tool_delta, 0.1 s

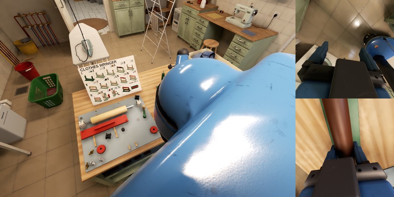R 268 657 734, 17 98 2, 13 0 -99, 50. L -622 784 -459, 0 100 0, 57 0 82, 94. Base. Head -55 51. Camera 1627, 0 77 63, 100 0 0

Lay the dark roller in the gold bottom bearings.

R495501526500500500491 L500499500 B500500500
